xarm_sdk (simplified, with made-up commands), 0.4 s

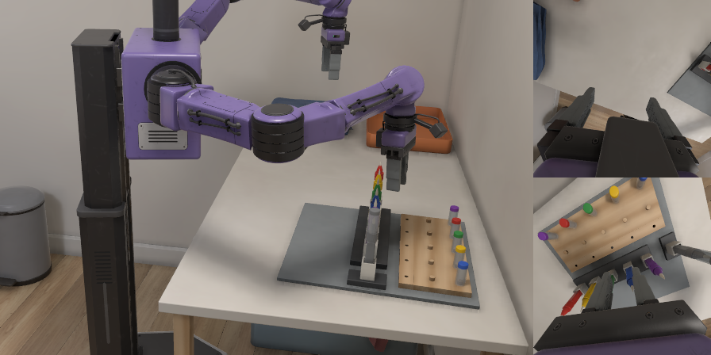R 551 -288 981, 5 -4 -100, -55 -83 0, 36. L 501 241 1102, 0 0 -100, 0 -100 0, 94. Base. Camera 115 -1522 1506, 11 92 -38, 99 -11 4
right.set_servo_cartesian([551.2, -288.1, 981.4, 180.0, -3.8, -33.7])
right.set_gripper_position(327)
left.set_servo_cartesian([500.6, 241.4, 1102.4, -180.0, -0.1, 0.0])
left.set_gripper_position(850)
base.move(0.0, 0.0, 0.0)

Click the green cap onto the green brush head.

right.set_servo_cartesian([649.3, -308.1, 947.0, 180.2, -9.6, -22.9])
left.set_servo_cartesian([501.4, 241.4, 1102.0, -180.0, 0.0, 0.0])
base.move(0.1, 0.0, 0.0)
